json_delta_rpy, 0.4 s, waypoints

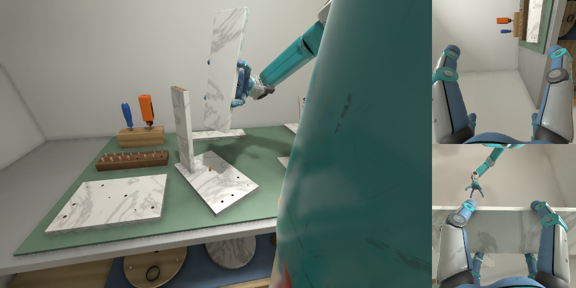R 338 -472 324, 16 97 20, 68 -26 69, 116, tips 0 -66 124, 64 0 124, 0 64 124, -63 0 124. L 462 172 183, 64 -77 -1, -53 -43 -74, 126, tips 0 86 115, 86 0 115, 0 -86 115, -86 0 115. Base. Head -59 30. Camera 122 -78 398, 45 -74 -50, -86 -51 0

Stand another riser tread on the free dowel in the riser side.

{"right": {"position": {"x": 60.0, "y": -40.2, "z": -130.6}, "rotation": {"roll": -12.0, "pitch": 1.0, "yaw": -13.4}, "grip": 0.80, "thumb": {"thumb_x": -1.0, "thumb_y": 38.0, "thumb_z": 0.0}, "index": {"index_x": -66.0, "index_y": 10.5, "index_z": -17.0}, "middle": {"middle_x": -5.0, "middle_y": -75.9, "middle_z": -25.0}, "ring": {"ring_x": 75.0, "ring_y": 9.0, "ring_z": -25.0}}, "left": {"position": {"x": 0.2, "y": 0.2, "z": -0.2}, "thumb": {"thumb_x": 0.0, "thumb_y": -0.1, "thumb_z": 0.0}, "index": {"index_x": 0.1, "index_y": 0.0, "index_z": -0.1}, "middle": {"middle_x": 0.0, "middle_y": 0.3, "middle_z": 0.2}, "ring": {"ring_x": 0.5, "ring_y": 0.0, "ring_z": -0.2}}, "base": {"forward": -0.3, "left": 0.0, "turn_left": 0.0}, "head": {"pan": 0.1, "tilt": 0.0}}
